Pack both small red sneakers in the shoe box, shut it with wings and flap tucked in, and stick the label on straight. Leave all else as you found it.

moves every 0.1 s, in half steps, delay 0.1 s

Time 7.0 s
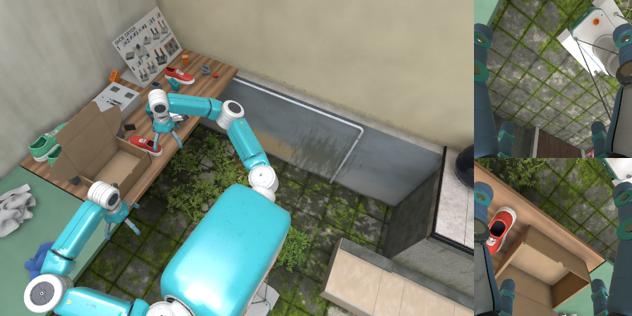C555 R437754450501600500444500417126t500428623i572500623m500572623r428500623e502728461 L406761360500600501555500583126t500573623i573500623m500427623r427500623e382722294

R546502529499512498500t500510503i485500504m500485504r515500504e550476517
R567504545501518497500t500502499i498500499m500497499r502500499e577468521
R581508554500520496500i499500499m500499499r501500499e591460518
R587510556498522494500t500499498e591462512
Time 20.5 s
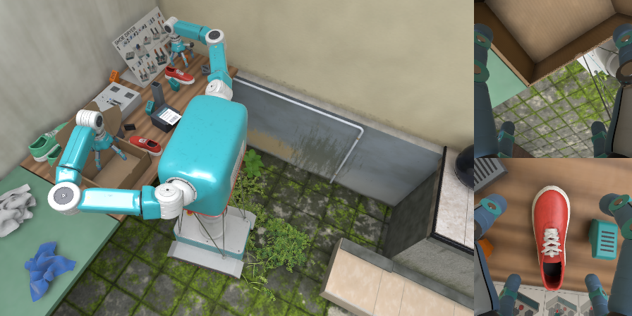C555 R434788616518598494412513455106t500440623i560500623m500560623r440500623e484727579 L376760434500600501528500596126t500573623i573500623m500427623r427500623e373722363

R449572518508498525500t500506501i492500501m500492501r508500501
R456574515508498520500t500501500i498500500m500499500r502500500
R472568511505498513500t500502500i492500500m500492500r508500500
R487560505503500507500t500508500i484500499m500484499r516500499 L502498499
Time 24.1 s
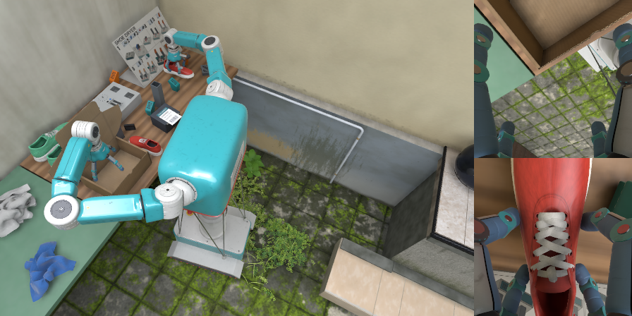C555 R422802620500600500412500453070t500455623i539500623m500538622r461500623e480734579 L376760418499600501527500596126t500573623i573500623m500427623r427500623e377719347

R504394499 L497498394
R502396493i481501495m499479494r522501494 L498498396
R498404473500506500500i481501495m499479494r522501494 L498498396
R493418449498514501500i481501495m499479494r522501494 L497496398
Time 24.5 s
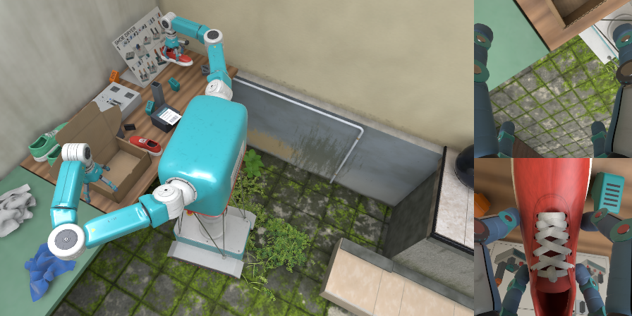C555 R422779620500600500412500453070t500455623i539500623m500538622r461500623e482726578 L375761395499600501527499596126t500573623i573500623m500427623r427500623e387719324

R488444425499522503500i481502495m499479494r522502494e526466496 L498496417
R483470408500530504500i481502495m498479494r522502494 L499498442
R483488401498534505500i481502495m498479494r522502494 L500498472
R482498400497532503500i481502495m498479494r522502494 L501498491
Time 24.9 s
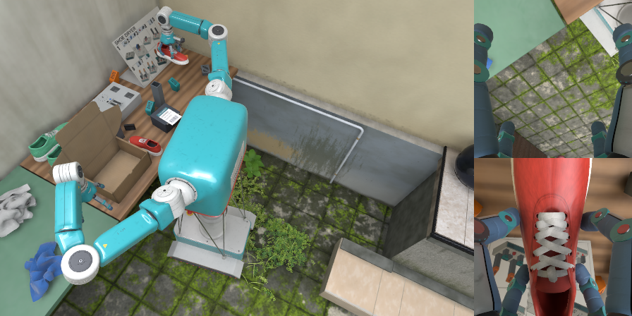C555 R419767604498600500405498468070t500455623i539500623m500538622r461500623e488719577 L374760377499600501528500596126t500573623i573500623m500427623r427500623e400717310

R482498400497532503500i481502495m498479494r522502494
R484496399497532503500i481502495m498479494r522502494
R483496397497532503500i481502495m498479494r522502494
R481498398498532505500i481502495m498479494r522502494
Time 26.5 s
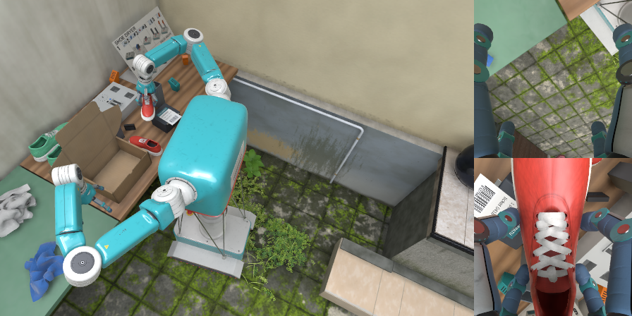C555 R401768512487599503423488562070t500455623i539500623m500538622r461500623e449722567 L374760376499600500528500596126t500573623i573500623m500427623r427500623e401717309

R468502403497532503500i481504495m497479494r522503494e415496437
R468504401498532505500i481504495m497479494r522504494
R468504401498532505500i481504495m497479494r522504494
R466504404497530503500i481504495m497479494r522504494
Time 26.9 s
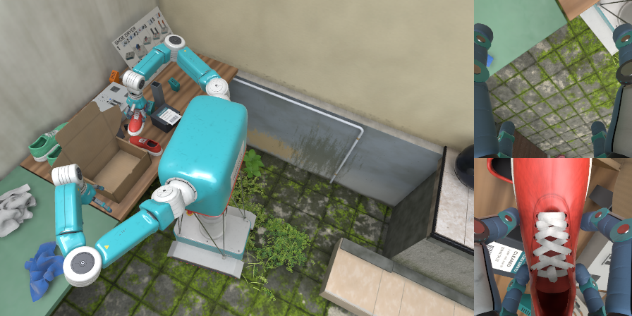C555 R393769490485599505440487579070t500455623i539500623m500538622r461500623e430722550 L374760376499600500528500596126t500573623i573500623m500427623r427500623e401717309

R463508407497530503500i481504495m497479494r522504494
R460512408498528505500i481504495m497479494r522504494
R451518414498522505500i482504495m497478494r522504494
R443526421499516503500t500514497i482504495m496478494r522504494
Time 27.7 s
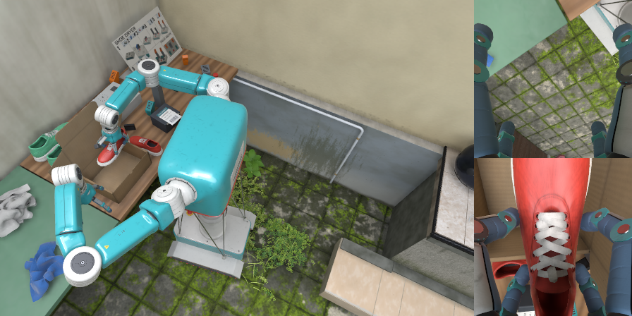C555 R372779456484598509468487594069t500455623i539500623m500538622r461500623e413727516 L374760376499600500528500596126t500573623i573500623m500427623r427500623e401717309

R485506482i482504496m496478494r523504494
Ri482504496m496478494r523504494
R500496500i482504496m496478494r523504494
Rt500513498i482504496m496478494r523504494
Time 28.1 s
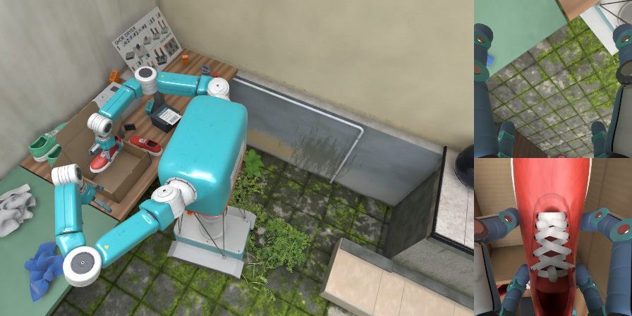C555 R368781451484598509471487595069t500455623i539500623m500538622r461500623e411729509 L374760376499600500528500596126t500573623i573500623m500427623r427500623e401717309

Ri482504496m496478494r523504494
Ri482504496m496478494r523504494
Ri482505496m496478494r523504494
Ri482505496m496478494r523504494 L502496499
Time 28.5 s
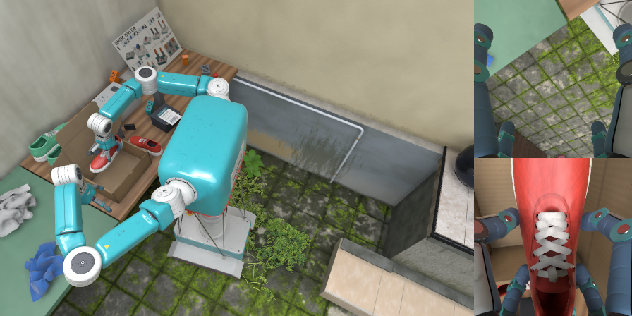C555 R367781451483598509470487595069t500455623i539500623m500538622r461500623e411729509 L374760376499600500528500596126t500573623i573500623m500427623r427500623e401717309

Ri483505496m496478494r523504494
Ri483505496m496478494r523505494
Ri483505496m496478494r523505494
Ri483505496m496477494r523505494
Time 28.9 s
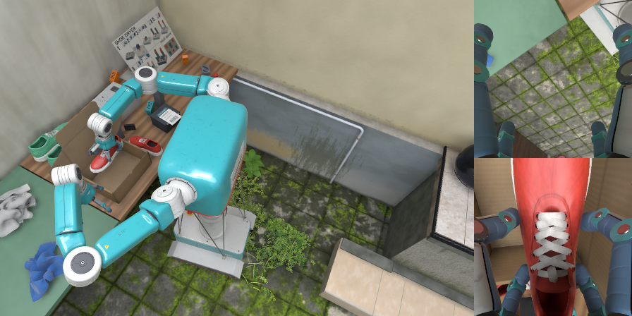C555 R367781451483598509470487595069t500455623i539500623m500538622r461500623e411729509 L374760376499600500528500596126t500573623i573500623m500427623r427500623e401717309

R500506500i483505496m496477494r523505494e500498500
R497524503499502498500i483505496m496477494r523505494
R493546505496504495500i483505496m496477493r523505494
R490568508494504491500i483505496m495477493r523505494
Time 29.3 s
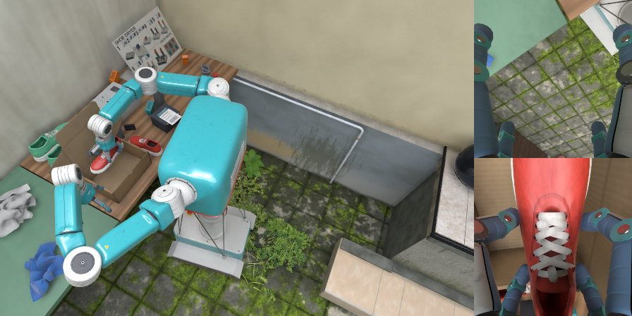C555 R367786451485598508471488595069t500455623i539500623m500537623r461500623e411729509 L374760376499600500528500596126t500573623i573500623m500427623r427500623e401717309

R488580509494504491500i483505496m495477493r524505494
R488582509494504491500i483505496m495477493r524505493
R491570506495504493500i483505496m495477493r524505493
R495550504i483505496m495477493r524505493
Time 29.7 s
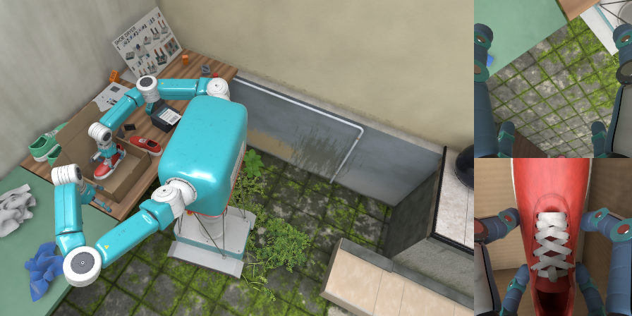C555 R364804453492600505474494596069t500455623i539500623m500537623r461500623e412741508 L374760376499600500528500596126t500573623i573500623m500427623r427500623e401717309

R497538503i483505496m495477493r524505493
R496536501i483505496m495477493r524505493e504516494
R496530501i483505496m495477493r524505493e503514492
R498522501t500512498i483505496m495477493r524505493e502512495
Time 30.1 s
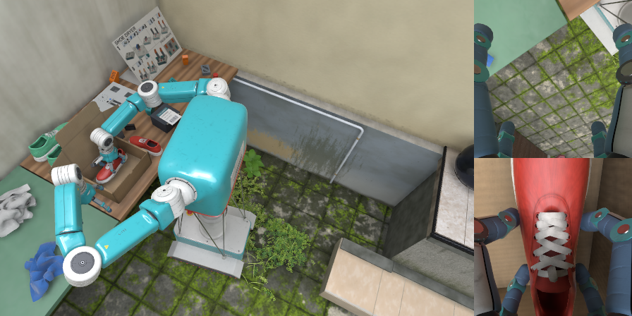C555 R363814454492600504474494596069t500455623i539500623m500537623r461500623e412747506 L374760376499600500528500596126t500573623i573500623m500427623r427500623e401717309

R501514502t500506500i492503499m497488498r512503498e502510499
Rt500501500i500500501m500499500r501500500e499502498
Rt500499500i502500500m500501500r499500500
Rt500498500i502500500m500502500r498500500
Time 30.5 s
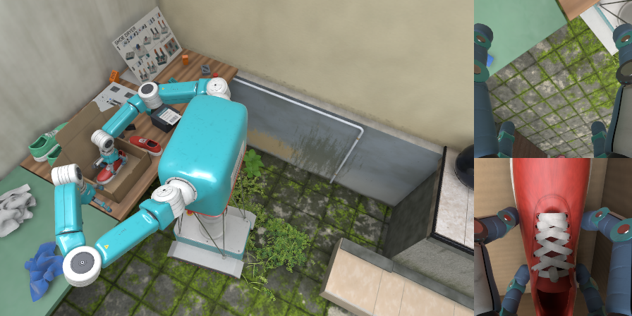C555 R363816454492600504474494596073t500454623i541500623m500539623r459500623e413748506 L374760376499600500528500596126t500573623i573500623m500427623r427500623e401717309

R502500499t500497500i503500500m500503500r497500500
Rt500493500i510500500m500511500r490500500
Rt500490500i513500500m500515499r487500500
Ri512500499
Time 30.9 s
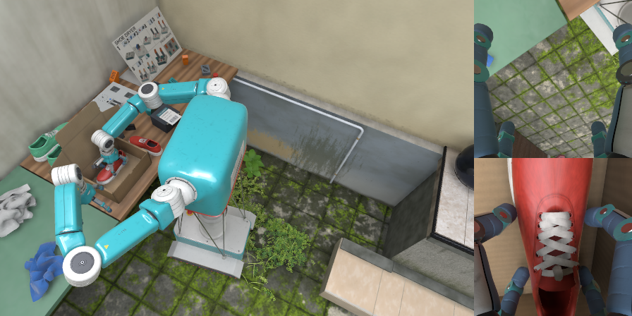C555 R363816454492600504474494596085t500448623i547500623m500546624r453500623e413748506 L374760376499600500528500596126t500573623i573500623m500427623r427500623e401717309

Rt500499500i505500499m500505499r496500500
Rt500504500i500500499
Ri498500500m500499500r501500500
hold
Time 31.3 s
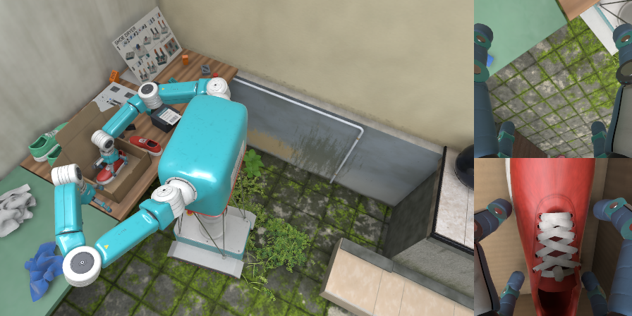C555 R363816454492600504474494596095t500446623i554500622m500554623r446500623e413748506 L374760376499600500528500596126t500573623i573500623m500427623r427500623e401717309

hold
hold
R504480499
R506462498
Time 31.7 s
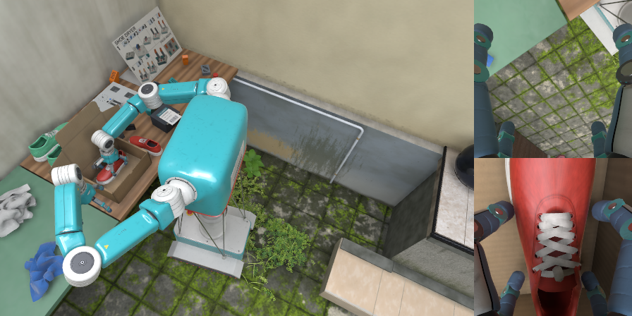C555 R363816454492600504474494596093t500447623i553500623m500554623r446500623e413748506 L374760376499600500528500596126t500573623i573500623m500427623r427500623e401717309

R509440496
R512422493501500502500
R516408492504500505500
R522404491505500507500e498440512
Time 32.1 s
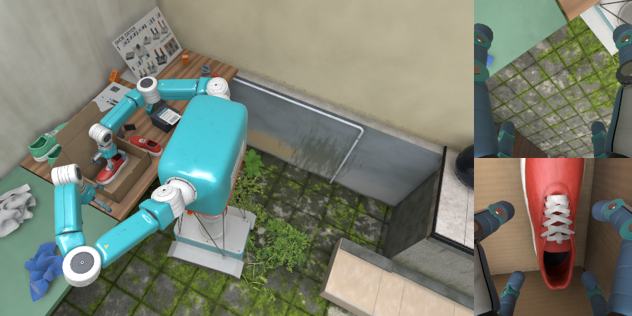C555 R365802453491599504474493596093t500447623i553500623m500554623r446500623e412742508 L374760376499600500528500596126t500573623i573500623m500427623r427500623e401717309

R528402493506500509500
R532408500506496509500t500495500i505500500m500504500r496500500
R540428514501476504500t500492500i508500500m500507500r493500500
R545448527497454497500
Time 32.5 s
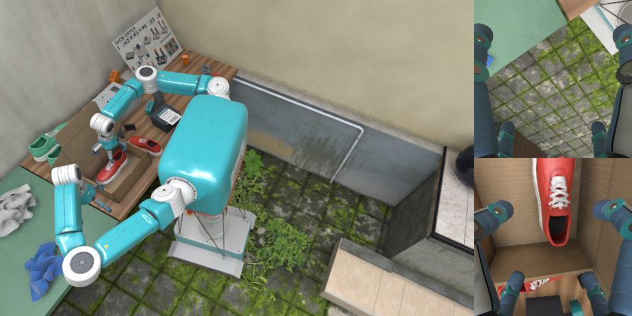C555 R371782452485599508471488595098t500445623i555500623m500555623r445500623e412729512 L374760376499600500528500596126t500573623i573500623m500427623r427500623e401716309

R554466539494440491500i504500500m500504500 L503496501
R559478546496434489500
R561486551496432489500
R562488553495430487500e530506572
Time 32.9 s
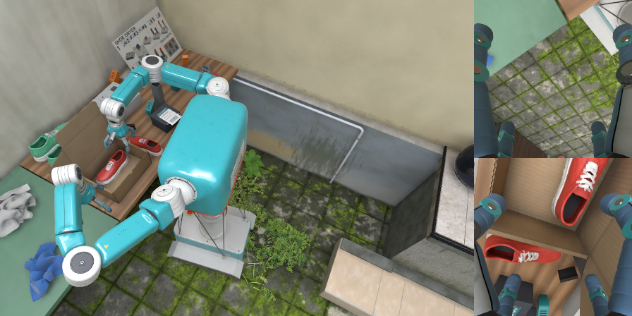C555 R384775463491599496426496568108t500439623i561500623m500561623r440500623e417728531 L374760376499600500528500596126t500573623i573500623m500427623r427500623e401716309

R561490551495430487500e532506565
R560492549493432488500e535508561
R557502546494432490500e531518550
R551520542496430489500e527528541 Le500504500
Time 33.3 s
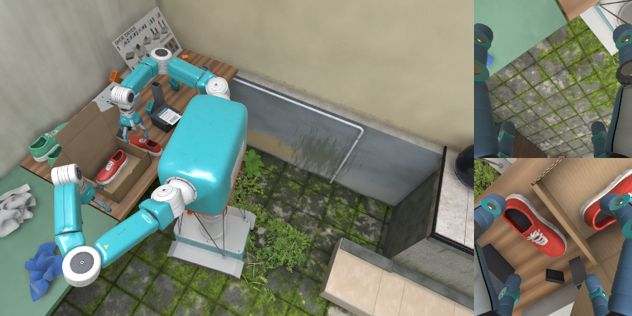C555 R396773472502599490404505528108t500439623i561500623m500561623r440500623e423728542 L374760376499600500528500596126t500573623i573500623m500427623r427500623e401716309

R542540537495430487500
R536548531496434489500
R531546524496446491500
R519530516498462494500
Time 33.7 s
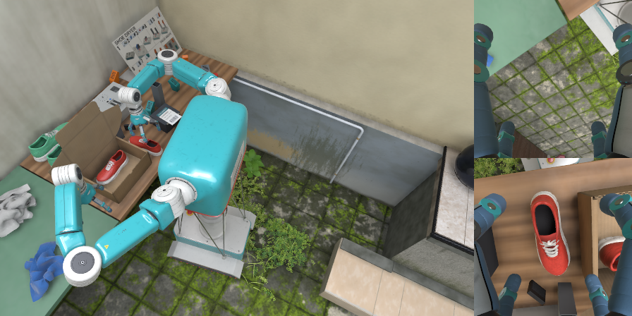C555 R406783480516598490404513477108t500439623i561500623m500561623r440500623e428736550 L374760376499600500528500596126t500573623i573500623m500427623r427500623e401717309

R511516506499482496500
hold
R502498499500500500500
hold
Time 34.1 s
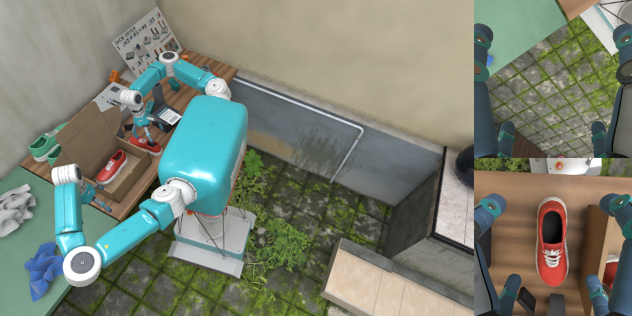C555 R408786482519598491408515465108t500439623i561500623m500561623r440500623e430739551 L374760376499600500528500596126t500573623i573500623m500427623r427500623e401717309

R498500501501500502500t500505500i495500500m500495500r505500500
R491516504502500506500t500508501i492500501m500492501r507500501
R484536508504498511500t500504500i496500500m500496500r503500500
R474562515510498520500t500505501i493500501m500493501r507500501
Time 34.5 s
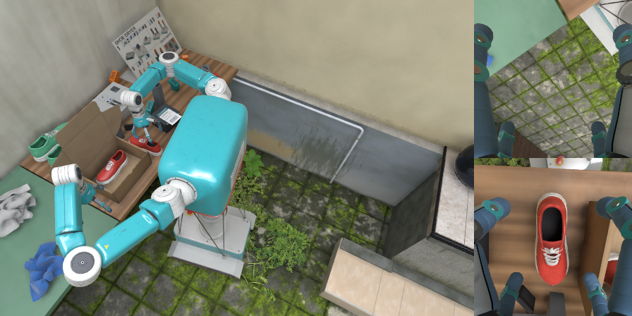C555 R406789482516598492407513465098t500445623i556500623m500556623r444500623e430740551 L374760376499600500528500596126t500573623i573500623m500427623r427500623e401717309

R466580518511498523500t500510500i485500500m500484500r516500500
R471578514508500520500t500498500i498500500m500498500r502500500
R482568509505500513500t500496499i505500499m500505499r495500499
R493558505
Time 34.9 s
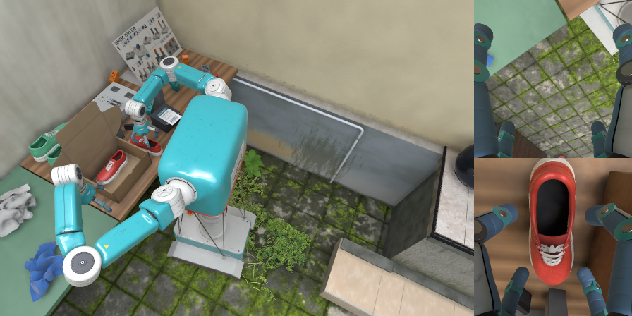C555 R399806486502600499407501464086t500448624i548500624m500548624r452500624e431747551 L374760376499600500528500596126t500573623i573500623m500427623r427500623e401717309

R501550502501500502500t500498500m500506500
R502538499501500502500
R502526499i501500500
R500510500
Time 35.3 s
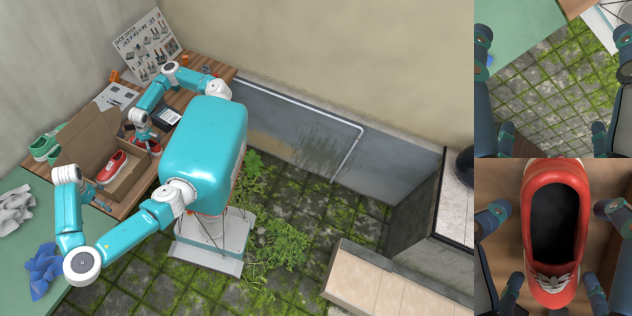C555 R399816486500600500407500464098t500444623i555500623m500556623r445500623e432753550 L374760376499600500528500596126t500573623i573500623m500427623r427500623e401717309

hold
R502498499
Rt500505500i495500500m500496500r505500500
Rt500506500i494500500r506500500
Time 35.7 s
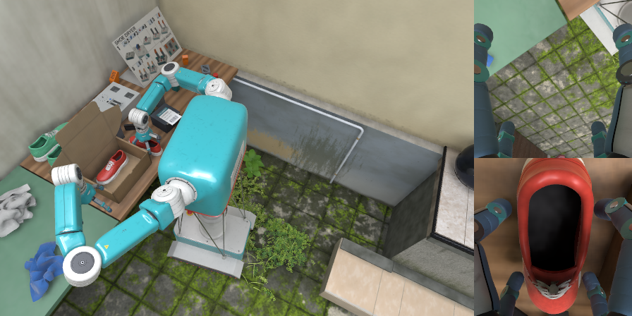C555 R399818486500600500407500464098t500445623i555500623m500556623r445500623e432754550 L374760376499600500528500596126t500573623i573500623m500427623r427500623e401717309

Ri494500500m500496500
Ri494500500m500495500r500500501
Ri494500500r499500500
Rt500501500i494500500m500495500r499500500
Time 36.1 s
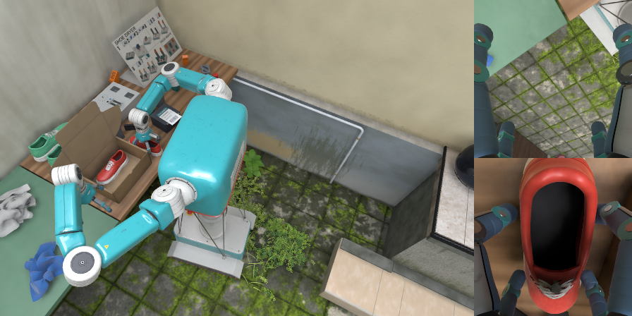C555 R399818486500600500407500464088t500450623i548500623m500551623r448500623e432754550 L374760376499600500528500596126t500573623i573500623m500427623r427500623e401717309

Rt500502500i495500500m500501500
Rt500503500i495500500
Rt500503500i495500500
Rt500503500i500500501
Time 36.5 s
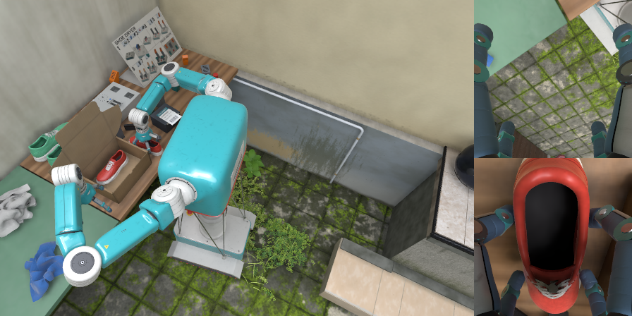C555 R399818486500600500407500464086t500452623i544500623m500551623r447500623e432754550 L374760376499600500528500596126t500573623i573500623m500427623r427500623e401717309

Ri494500500m500493500r507500501
Rt500510499i483500497m500482498r518500499
Rt500517497i473500493m500473496r528500496
Rt500518497i474500493m500475496r527500496
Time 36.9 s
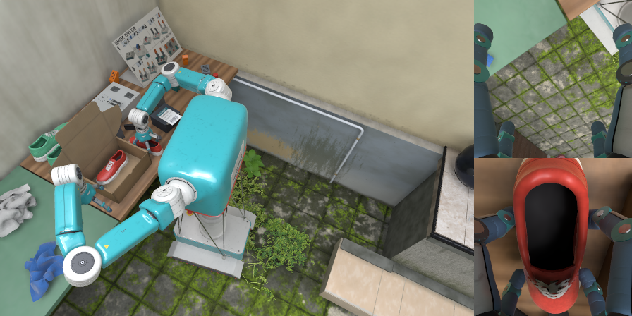C555 R399817486500600500407500464079t500454623i541500623m500547623r451500623e432754550 L374760376499600500528500596126t500573623i573500623m500427623r427500623e401717309

Rt500516497
Rm500480496
hold
Rr523499496
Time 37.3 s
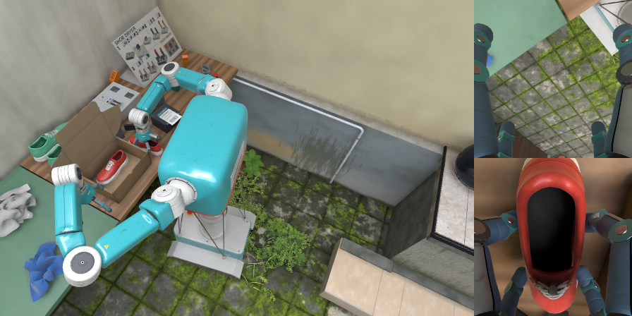C555 R399817486500600500407500464071t500458623i537500623m500542623r454500623e432754550 L374760376499600500528500596126t500573623i573500623m500427623r427500623e401717309

Ri479499494r523499496
R500494500
R500476500i479499494r522499496
R502452499i479499494r522499496
